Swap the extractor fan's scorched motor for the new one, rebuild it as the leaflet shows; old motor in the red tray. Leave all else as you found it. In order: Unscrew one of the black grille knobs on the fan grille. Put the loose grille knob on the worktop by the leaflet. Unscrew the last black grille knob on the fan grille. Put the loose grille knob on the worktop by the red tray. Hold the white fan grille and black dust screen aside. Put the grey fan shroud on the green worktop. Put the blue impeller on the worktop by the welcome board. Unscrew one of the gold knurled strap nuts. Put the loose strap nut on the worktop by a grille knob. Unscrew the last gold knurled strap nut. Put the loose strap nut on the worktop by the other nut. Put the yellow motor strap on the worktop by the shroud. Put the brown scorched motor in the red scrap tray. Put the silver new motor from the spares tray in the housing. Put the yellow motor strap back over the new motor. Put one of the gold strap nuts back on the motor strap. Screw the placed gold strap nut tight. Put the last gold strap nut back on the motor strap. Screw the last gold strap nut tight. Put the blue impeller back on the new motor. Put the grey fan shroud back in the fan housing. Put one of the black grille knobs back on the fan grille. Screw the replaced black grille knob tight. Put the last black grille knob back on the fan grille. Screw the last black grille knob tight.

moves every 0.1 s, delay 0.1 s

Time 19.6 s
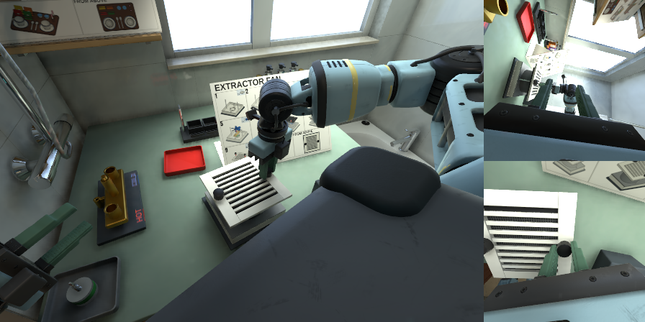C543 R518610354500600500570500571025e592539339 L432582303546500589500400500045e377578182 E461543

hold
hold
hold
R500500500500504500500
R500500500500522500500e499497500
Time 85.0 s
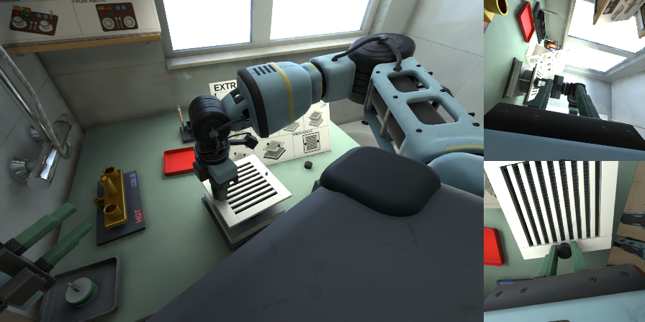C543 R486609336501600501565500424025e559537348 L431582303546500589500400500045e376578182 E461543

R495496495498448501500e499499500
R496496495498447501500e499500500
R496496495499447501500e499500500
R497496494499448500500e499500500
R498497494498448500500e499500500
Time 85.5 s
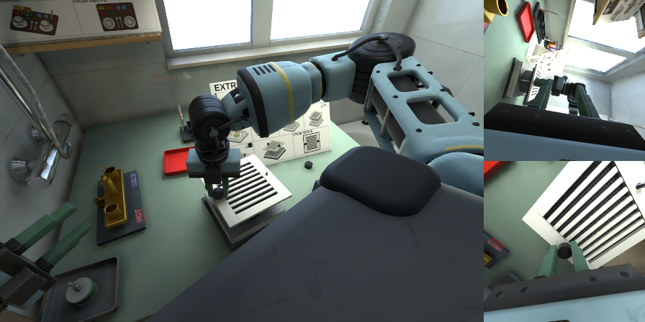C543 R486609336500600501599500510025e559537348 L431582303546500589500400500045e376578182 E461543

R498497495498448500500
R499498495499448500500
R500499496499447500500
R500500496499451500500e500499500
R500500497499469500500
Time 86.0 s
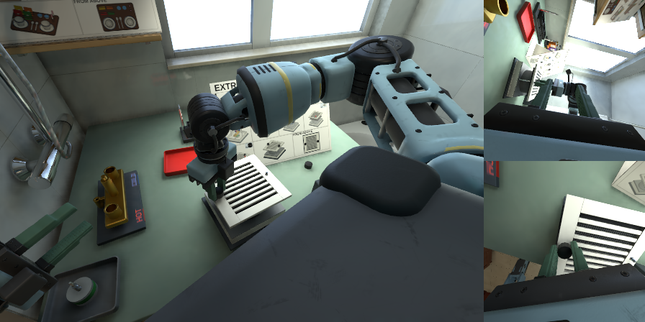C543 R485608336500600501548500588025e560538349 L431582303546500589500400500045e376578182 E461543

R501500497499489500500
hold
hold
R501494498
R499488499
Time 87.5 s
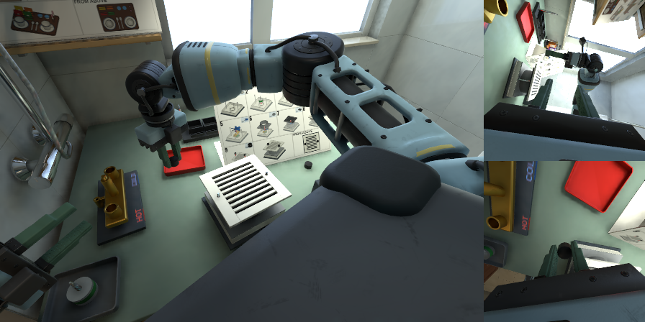C543 R452602358500600500559501581025e530536346 L431582303546500589500400500045e376578182 E461543

R483547512501512500500
R492551505501511500500
R498551501501510500500
R500546501501508501500
R501536500500504501500
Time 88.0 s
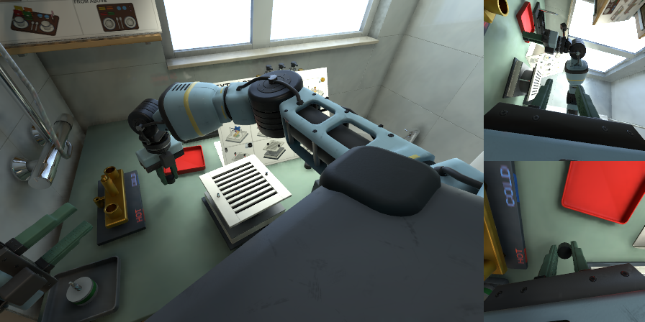C543 R446627362500600500574500567025e517551342 L431582303546500589500400500045e376578182 E461543

R501525500
R500516500
R500511500
R500507499
hold
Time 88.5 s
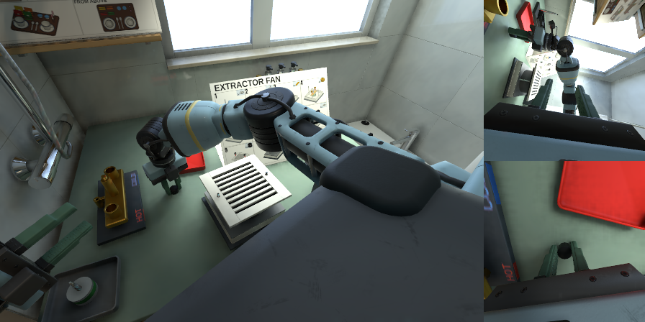C543 R446637363500600500575500566025e516558341 L431582303546500589500400500045e376578183 E461543

hold
hold
R500503500500500500514 L506503502e511525499
R500502500 L514507503500501500500e520542501
R500496500 L525514504500501500500e528551505
R501487500 L536518506501501501500e534552510
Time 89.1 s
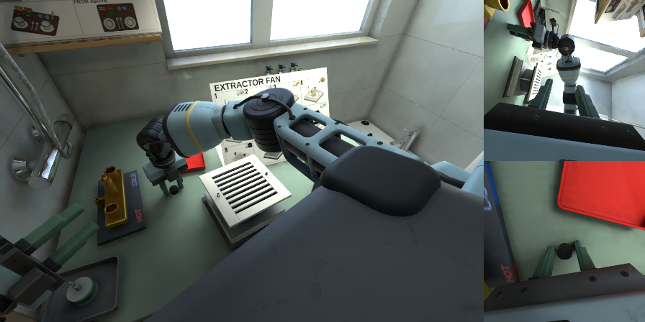C543 R446638362500600500575500566039e516558340 L434584304547500589500400501045e381586183 E461543

R503474501500502500500 L543523508501501500500e541551513
R506464504500503500500 L547525509500502500500e543545514
R516460509499504500500 L549527509e544540514
R527463514499505500500e528475512 L548527509500501500500e543534513
R535468519500505500500 L548527509500501500500
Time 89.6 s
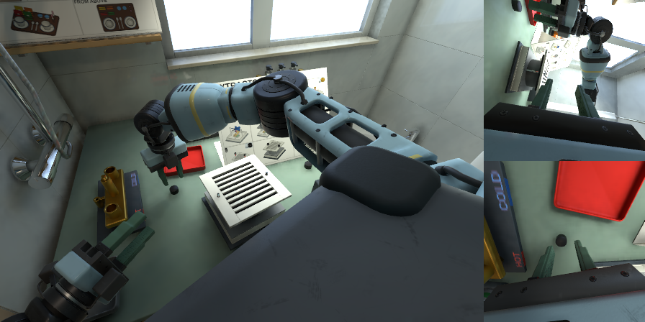C543 R449624364500600500578500563039e521550344 L457596308549500587500400500045e402612190 E461543

R540473521500504500500 L548526509500502500500
R542477522500504499500 L546525508
R542478523500505499500 L540522507500501500500
R541478522499505500500 L528516505
R542477522499504500500 L517510503
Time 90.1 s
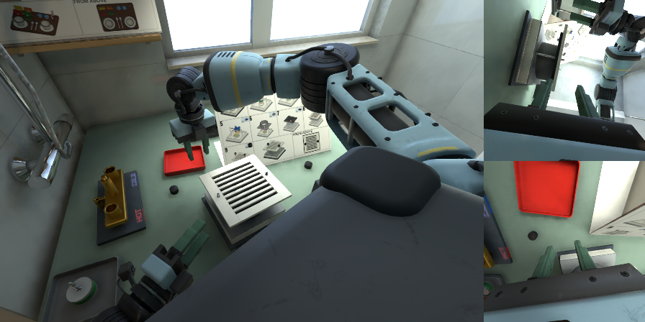C543 R470609375500600501583500556039e541541349 L482610312551500586500400500045e423623195 E461543

R542477522500504499500 L508505502
R542478522500504499500e530489498 L503503500
R541478522500505500500
R541478522500505500500
R538480520500504499500
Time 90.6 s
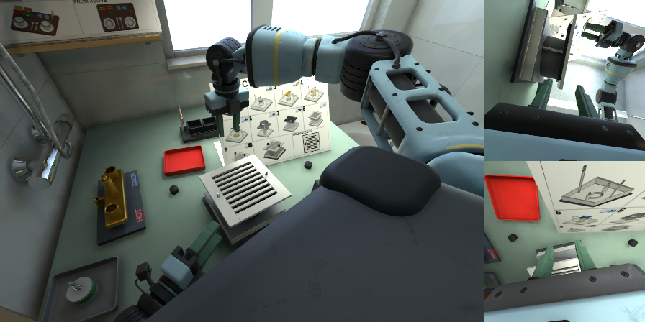C543 R493597387499600500587501548039e559536349 L487613313551500586500400500045e427625196 E461543

R533481518500503499500
R523487513500502500500
R514493508500502500500
R507497504
hold
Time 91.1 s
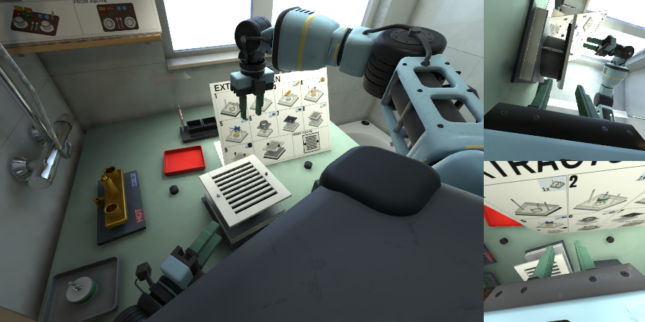C543 R508589395499600500590501544039e568534347 L487613313551500586500400500045e427625196 E461543

hold
R500500500
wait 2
L503501505
L506503510500499500500
L510505517500498500500
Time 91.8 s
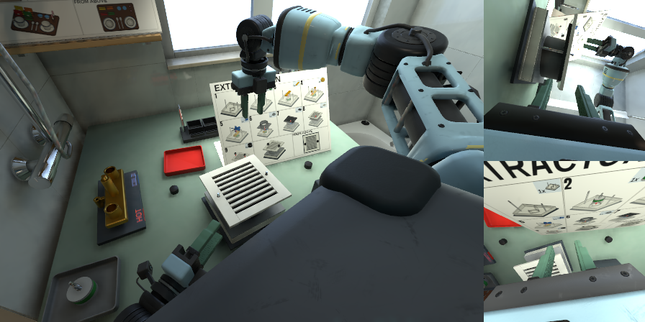C543 R508588396500600500590500543039e568534347 L488613315551500586500400500045e427625197 E461543

L512505521500497500500
L512503522
L511502521
L509501517
L507500512
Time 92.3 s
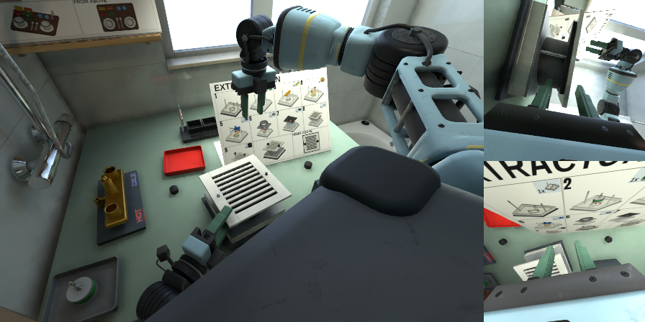C543 R508588395500600500590500543039e568534347 L494615325549500587500400500045e436626206 E461543

L504500506
L501500503
hold
L500500500
L500500500500500500460
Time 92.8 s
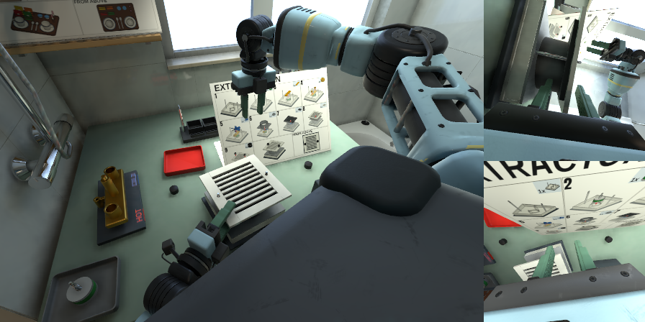C543 R508588395500600500590500543039e568534347 L495615328549500587500400500045e438625209 E461543

L500500500500500500460
L500500500500500500460
L500500500500500500472
hold
L500501500
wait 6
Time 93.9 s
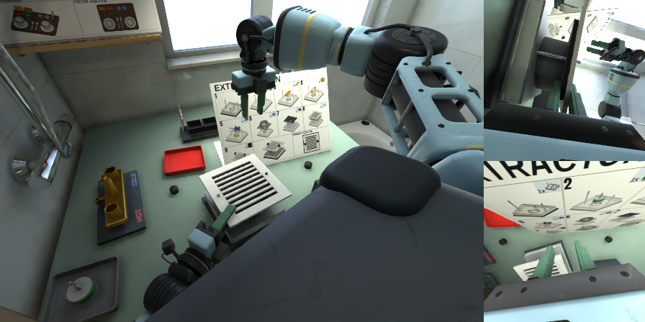C543 R508588395500600500590500543039e568534347 L495615328549500587500400500016e438625209 E461543

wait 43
L500495500
L500489500
L500481500
L500479499
L501481499
L500486500
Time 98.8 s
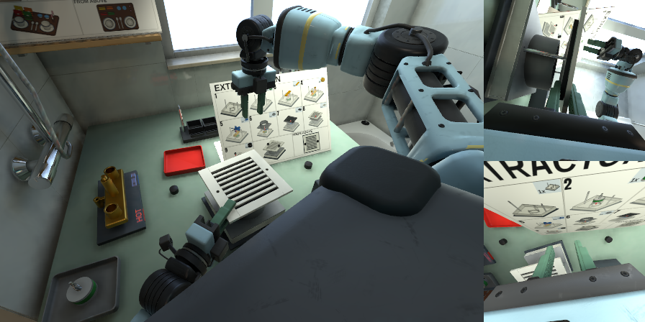C543 R508588395500600500590500543039e568534347 L495608328549501587500400501016e440626209 E461543

L500492500
L500496500
hold
hold
hold
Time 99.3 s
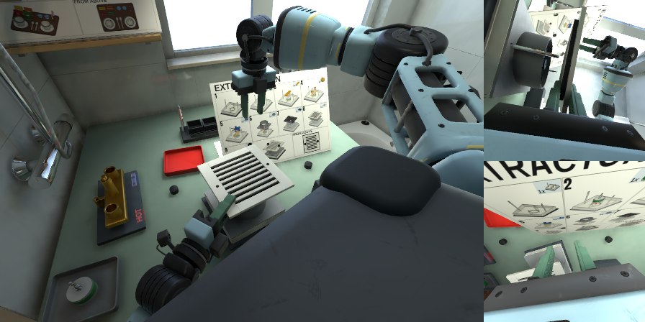C543 R508588395500600500590500543039e568534347 L495604328549501587500400501016e442626210 E461543

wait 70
R501500494500501500478 L495498496
R502500487500503500500 L488497490501501500500
R504499476500505500500 L478496481501503500500
R505499465500507500500 L468494474501504500500
R506499456500509500500e528498491 L461492469500504500500
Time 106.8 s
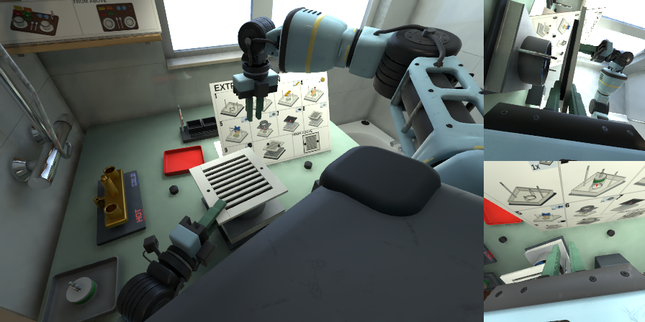C543 R510588388500600500592500538017e573534346 L488603322551501586500400500016e435625207 E461543

R507500452500510500500e527498490 L458492467500504499500
R508500449499510500500 L457492466500504499500
R508500451499510500500 L458492467501503500500
R506502462499509500500 L466494474501503500500
R504502473499506500500 L476495482
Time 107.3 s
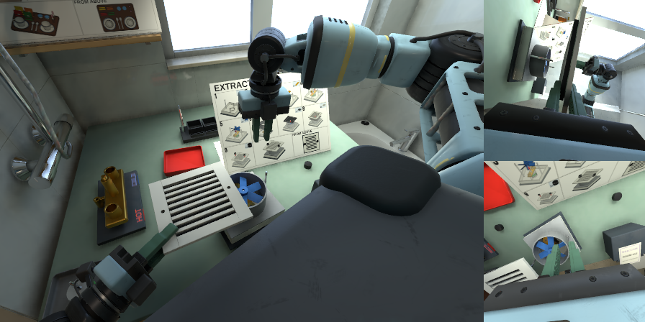C543 R513589363500600500598500521017e587535341 L466600305556500583500400500016e403613192 E461543

R503502479499505500500 L481496487500502500500
R504503480500505500500 L484497487
R504504480500505500500 L481497487500501500500
R503509481499505500500 L480497485500501499500
R502513484499506500500 L478496485500501499500
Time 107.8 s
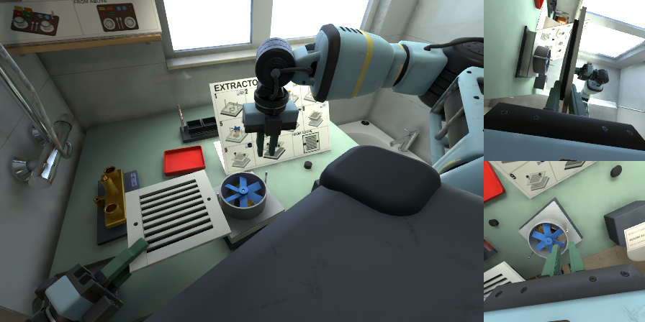C543 R515590352500600500599500512017e591536339 L456598297559500581500400500016e383591188 E461543

R502517484500507500500 L479496484500502500500
R503517484500507500500 L479495484500502500500e487466489
R503523487500507500500e502504499 L473494478500503500500e489463482
R501532491500508500500 L464493471501504499500e491456475
R500527495500507500500 L458491467501504499500e496458469
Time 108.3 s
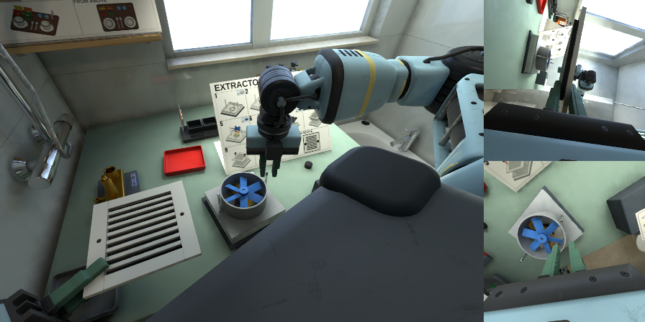C543 R517601344500600500600500499017e593539338 L443595286563501578500400501016e373567182 E461543

R500519498499504500500 L456492466501504500500e500465465
R500509500500502500500 L459498464e505477462
R500504500 L463503461501499500500e510488459
R500501500 L469512459501492499500
L475522459500485499500
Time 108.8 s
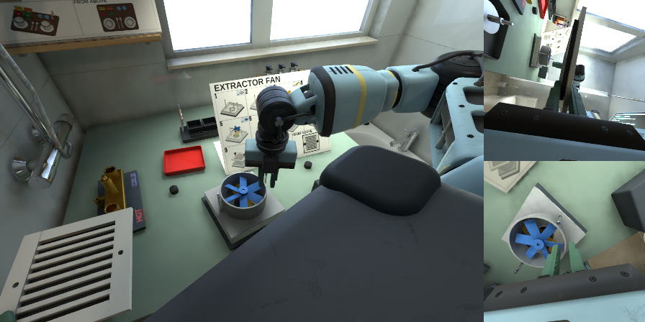C543 R516609343500600500600500493017e592541339 L420594266564500577500400500016e374551163 E461543

L479528458500482500500
L482529457500481500500
L482530457500481500500
L482531457500481500500
L482531457500482501500
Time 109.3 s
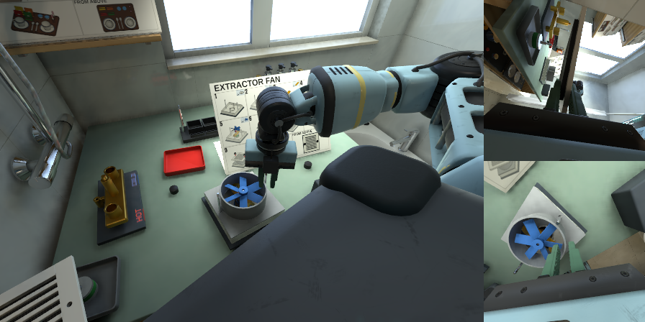C543 R516609343500600500600500493017e592541339 L410610243535500594500400500016e385553140 E461543

L482531456500482501500
L482531456500481500500
L482531456500481500500
Re500500499 L483530458500483500500e496511507
L485527461500485500500e497514506
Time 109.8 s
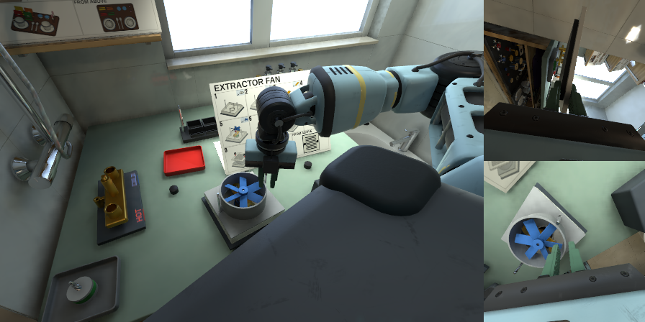C543 R516609343500600500600500493017e592541339 L401626219502501600500400501016e388554136 E461543

L487523466500486500500
L489519471500488500500
R500499500 L495509486
L499501499501499500500
L500500501
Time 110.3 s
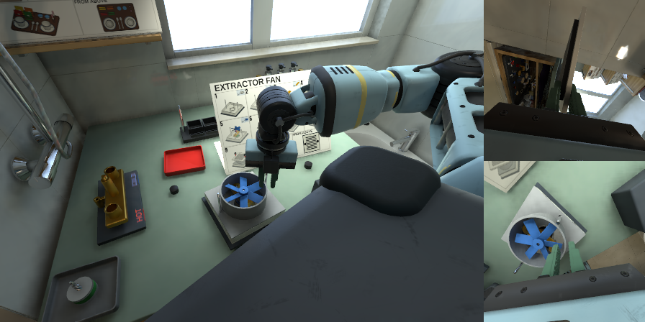C543 R517608343500600500600500493017e592541339 L397634207486501599500400501016e387559138 E461543

hold
hold
hold
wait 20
R501506502500499500500
R501514504500498500500
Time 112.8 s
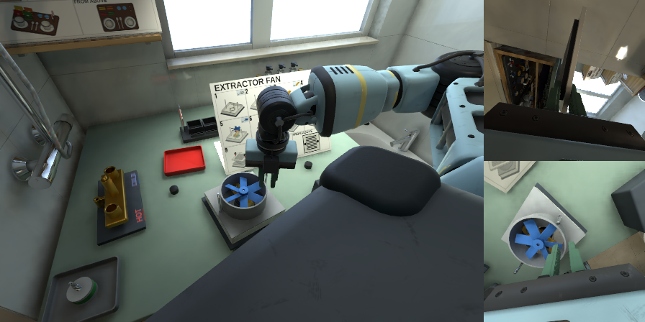C543 R517609343500600500600500493017e592541339 L397634207486501599500400501016e387559138 E461543

R501522503
R501526501
R500522500
R500514500
R500507500
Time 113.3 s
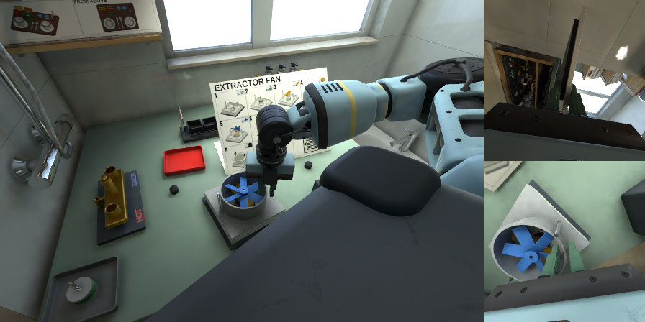C543 R517620344500600500600500494017e591544340 L397634207486501599500400501016e387559138 E461543

R500503500
R500501500
hold
R500500500500500500482
hold
hold
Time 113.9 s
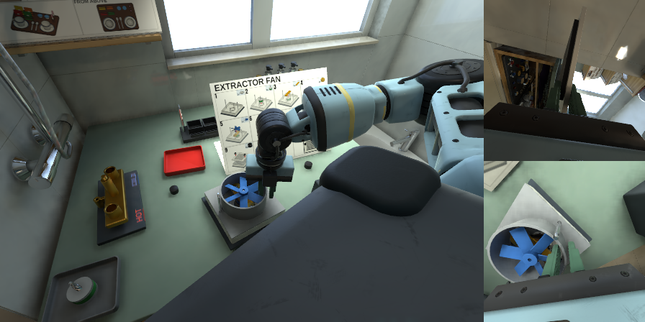C543 R517621344500600500600500494009e591544340 L397634207486501599500400501016e387559138 E461543

hold
hold
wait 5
R500494500
R500487500
R500480500
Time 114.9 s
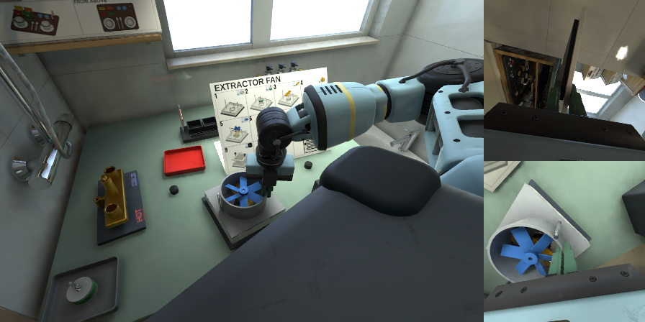C543 R517619344500600500600500494002e591544340 L397634207486501599500400501016e387559138 E461543

R500476500
R500474500
R500474500
R500474500
R500474500
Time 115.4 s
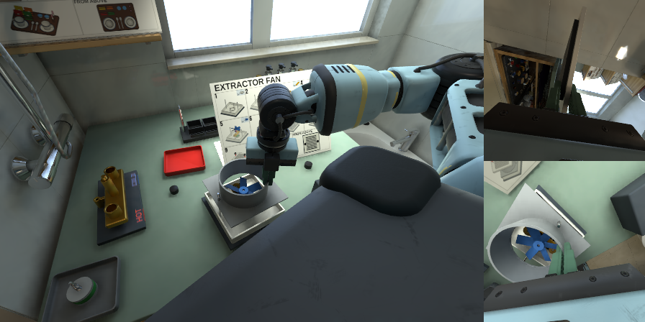C543 R517606344500600500600500494002e593541339 L397634207486501599500400501016e387559138 E461543

R500473500
R498473498e500488499
R488476490500501500500
R476480480500502500500
R467489471500502500500
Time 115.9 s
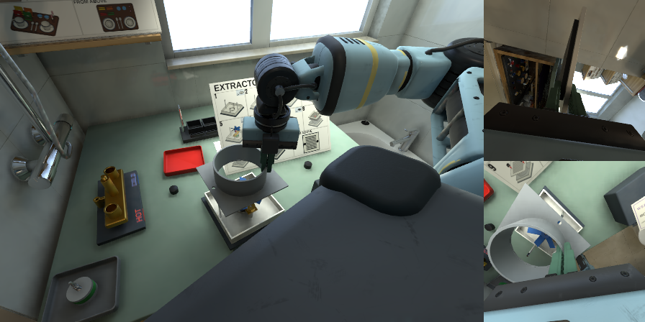C543 R513593341500600500600500493002e592536339 L396634207486501599500400500016e387559138 E461543

R462496467500502501500
R460500464499502501500e454486514
R460500464499502501500e450485511
R460499464500502501500e447486508
R460500465500503501500e447489504
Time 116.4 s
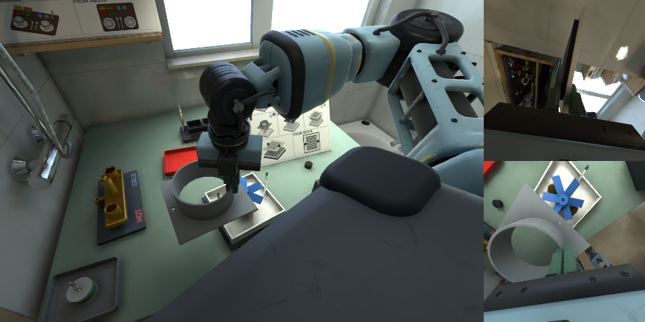C543 R493591323500600500599500489002e569529346 L397634207486501599500400501016e387559138 E461543

R462505466499503500500e446493501
R463511467499502501500e446497498
R470526473500502501500
R477538480500503501500
R487546489500503501500
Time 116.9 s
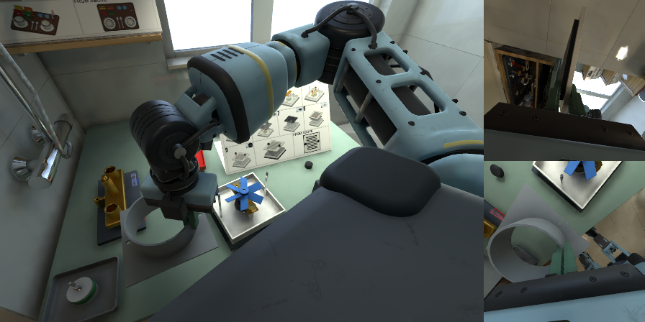C543 R475599306500600500599500484002e541526346 L397634207486501599500400501016e388559138 E461543

R495551496
R500551500500501501500e490527501
R501546500500501500500e492524500
R501535500500501500500e495520500
R501525500e497515500
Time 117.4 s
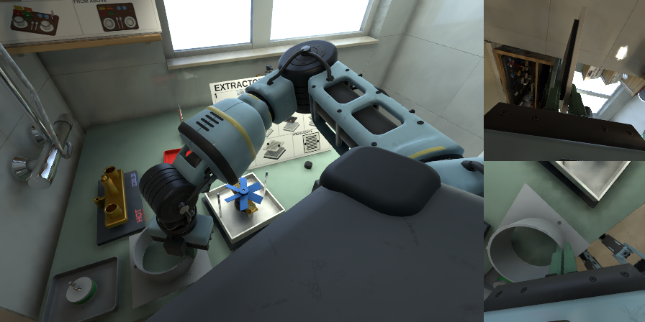C543 R472624304501600500598499481002e530540347 L397634207486500599500400500016e387559138 E461543

R500516500
R500510500
R500505500
hold
hold
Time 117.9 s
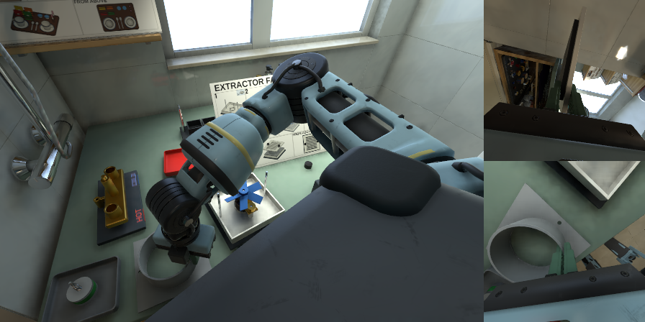C543 R472631304500600500598500481002e529545346 L397634207486501599500400501016e387559138 E461543

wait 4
R501501500500500500516
hold
hold
hold
R500499501
R500493501
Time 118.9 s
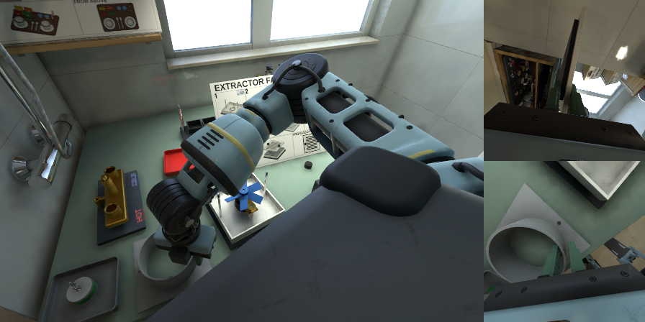C543 R472631304500600500598500481018e529545346 L397634207486501599500400501016e387559138 E461543

R500485500500500500540
R500471500500499500540
R501459501499498500540
R505452507500497500540
R511453515500496500540e526471501
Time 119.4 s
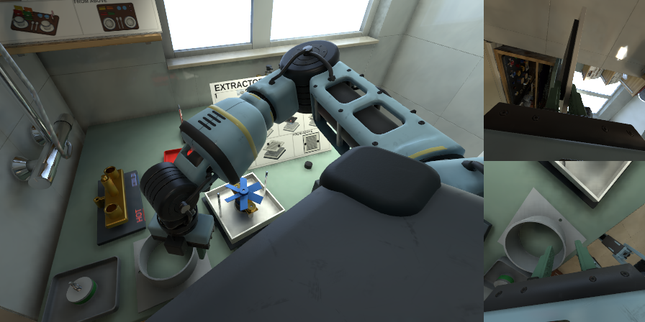C543 R472619305500600500598500482048e532539347 L397634207486500599500400500016e387559138 E461543

R519463527500495500500
R527476537500494499500
R532489543500495499500
R533496546500496500500
R533500546500496500500e550506496
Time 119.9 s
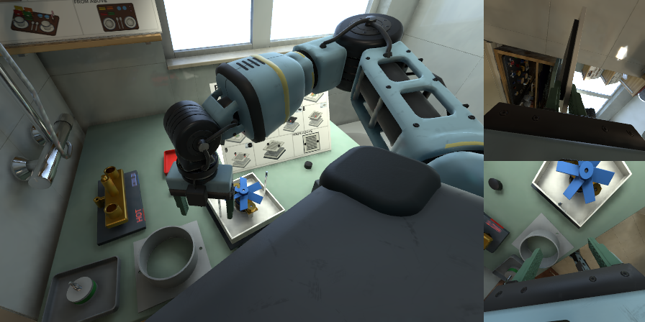C543 R484602320500600500600500491088e553531348 L397634207486501599500400501016e387559138 E461543

R532501545500496500500e544505494
R530506541500496499500e536506493
R526511535500496499500e527510494
R515512521501497500500 L500499500
R507515508
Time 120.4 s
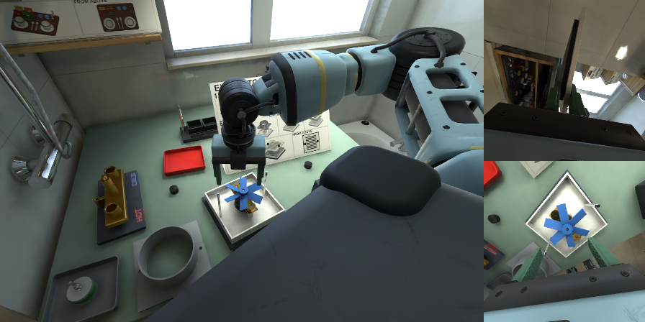C543 R499604343499600499600501499088e575535345 L396634207486500599500400500016e387559138 E461543

R501509501
R499503500
hold
hold
hold
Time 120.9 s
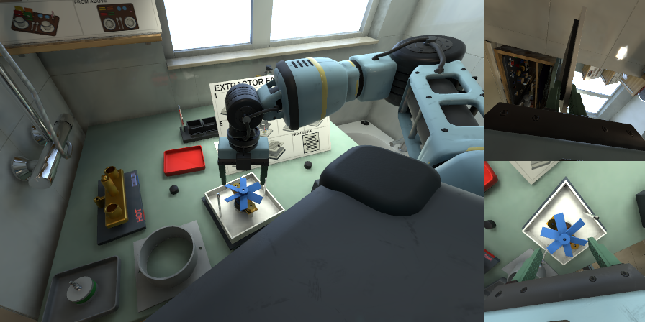C543 R501608345500600500600500500088e577537345 L396634207486501599500400501016e387559138 E461543

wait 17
R500501500
R500507501500499500500
R501514501
R501522501500499500500
R500526500
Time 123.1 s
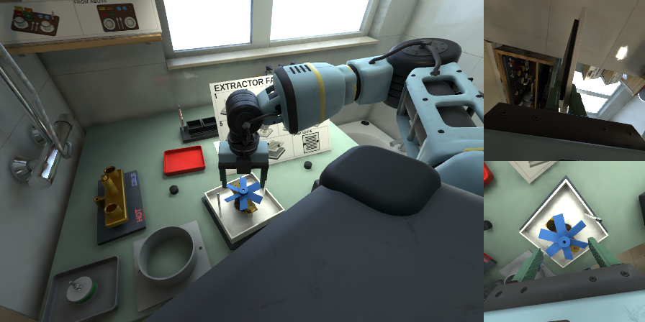C543 R501612345500600500600500501088e576538346 L396634207486501599500400501016e387559138 E461543

R500523500
R500515500
R500507500
hold
hold
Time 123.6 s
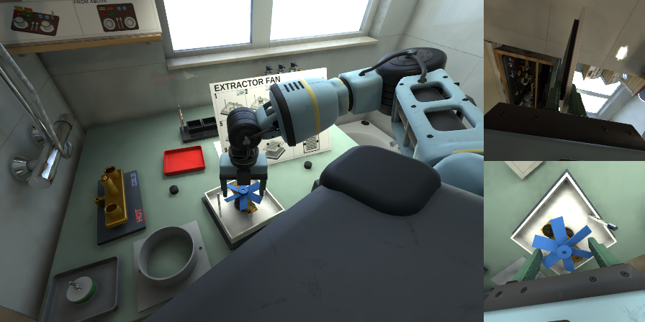C543 R501621345500600500600500501088e575542346 L396634207486501599500400501016e387559138 E461543

R500500500500500500460
R500500500500500500460
R500500500500500500460
R500500500500500500460
R500500500500500500460
R500500500500500500460
hold
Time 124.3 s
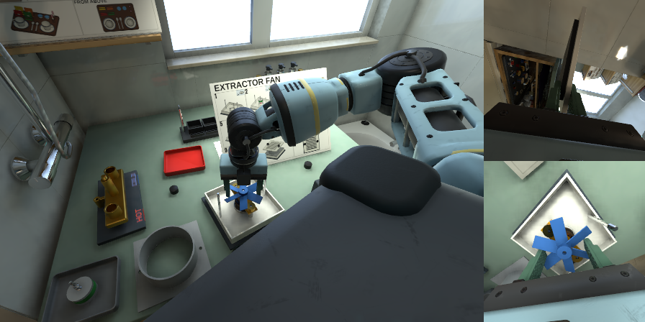C543 R501621345500600500600500501072e575542346 L396634207486501599500400501016e387559138 E461543

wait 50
R500494500
R500487500500501500500
R500481500500508500500
R500478500500518500500e503489499
R501475501500532500500e504488498
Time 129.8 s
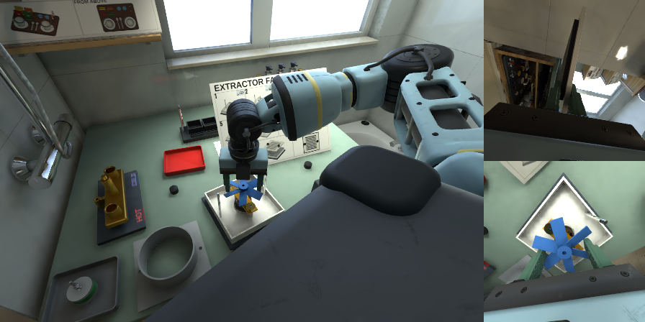C543 R501615345500600500600500493072e576541346 L397634207486501599500400501016e387559138 E461543

R502473501500543500500e505490497
R503473503500548500500e507491496
R506477505500549499500e508491496
R510479508500548499500
R515480512500544500500
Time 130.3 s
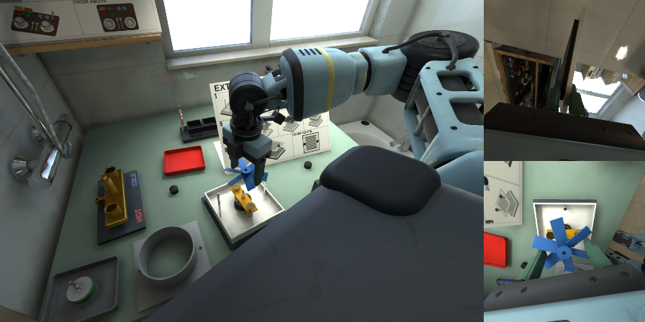C543 R503601347500600500563500422072e579535344 L396634207486500599500400500016e387559138 E461543

R526482521500535500500
R536485529500525500500
R542493533500520500500
R543499535500518500500
R542507534500519499500
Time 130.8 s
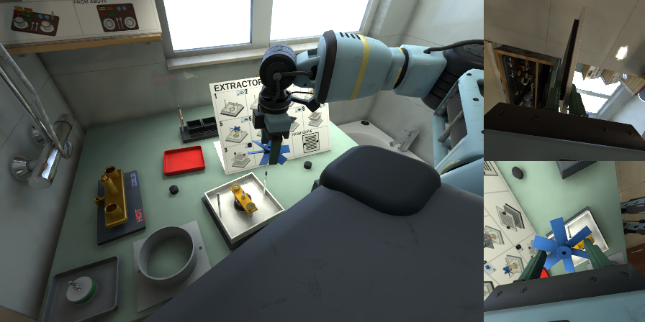C543 R520594360499600500513500401072e593537338 L396634207486501599500400501016e387559138 E461543

R539517531500519499500
R531531525501518499500
R521544517501515500500
R510552508501512500500e498506502
R504555502500511500500
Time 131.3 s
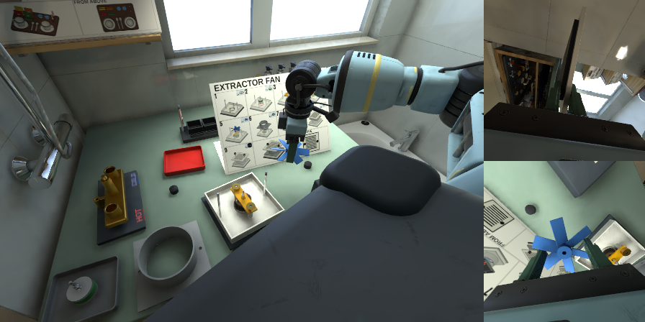C543 R537610374500600500481500402072e601543333 L396634207486501599500400501016e387559138 E461543

R500552501500510500500
R500549499500508500500
R500539499501505500500
R499527499501502501500
R499517500
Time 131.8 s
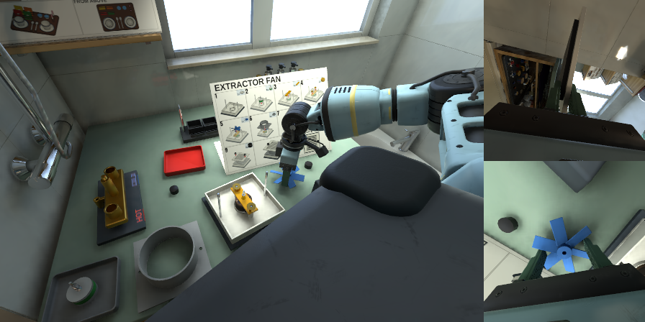C543 R537634374500600500467500406072e597547336 L397634207486501599500400501016e387559138 E461543

R500512500
R500506500
hold
hold
hold
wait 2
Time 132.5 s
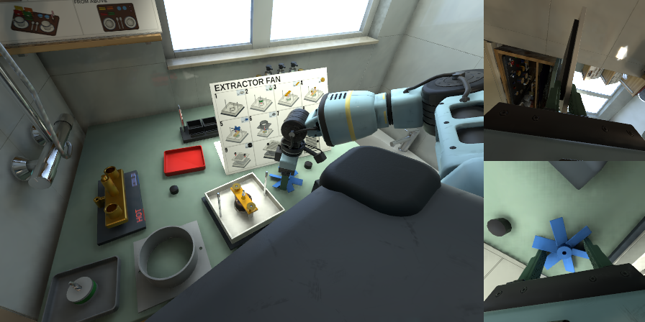C543 R537638374500600501467500406072e595548337 L397634207486501599500400500016e387559138 E461543

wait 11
R501503499499500500516
hold
hold
hold
R500501501
R500496501
